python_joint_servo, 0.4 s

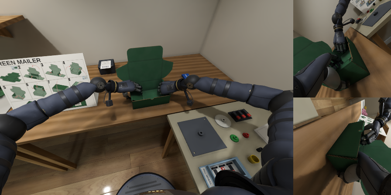R joints 74 60 -90 101 82 -29 -63, 603 -226 20, 65 -9 -75, 4 100 -8, 7, tips 17 35 124, 21 56 124, 4 58 124, -12 59 121, -27 60 109. L joints 72 31 -83 88 101 -33 -45, 580 -29 48, 25 -31 -92, -9 94 -34, 59, tips 15 -12 125, 21 -87 125, 4 -85 126, -12 -80 122, -27 -81 109. Torso joints 583. Base. Head -11 47. Camera 125 -15 514, 67 -13 -73, -19 -98 0
right.servo_j([1.289, 1.043, -1.570, 1.756, 1.435, -0.499, -1.102])
right.gripper.move(0.007)
right.move_thumb(0.017, 0.035, 0.124)
right.move_index(0.021, 0.056, 0.124)
right.move_middle(0.004, 0.058, 0.124)
right.move_ring(-0.012, 0.059, 0.121)
right.move_little(-0.027, 0.060, 0.109)
left.servo_j([1.262, 0.539, -1.456, 1.527, 1.770, -0.572, -0.794])
left.gripper.move(0.059)
left.move_thumb(0.015, -0.012, 0.125)
left.move_index(0.021, -0.087, 0.125)
left.move_middle(0.004, -0.085, 0.126)
left.move_ring(-0.012, -0.080, 0.122)
left.move_little(-0.027, -0.081, 0.109)
torso.move(0.583)
base.move(0.000, 0.000, 0.000)
head.move(-0.192, 0.826)

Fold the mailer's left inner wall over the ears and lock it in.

right.servo_j([1.270, 1.036, -1.586, 1.752, 1.363, -0.473, -1.062])
right.gripper.move(0.000)
right.move_thumb(0.017, 0.045, 0.121)
right.move_index(0.021, 0.055, 0.124)
right.move_ring(-0.013, 0.060, 0.121)
left.servo_j([1.386, 0.471, -1.618, 1.530, 1.455, -0.599, -0.515])
left.gripper.move(0.045)
left.move_thumb(0.015, -0.020, 0.124)
left.move_index(0.021, -0.078, 0.125)
left.move_middle(0.004, -0.080, 0.125)
left.move_ring(-0.012, -0.078, 0.122)
left.move_little(-0.028, -0.080, 0.109)
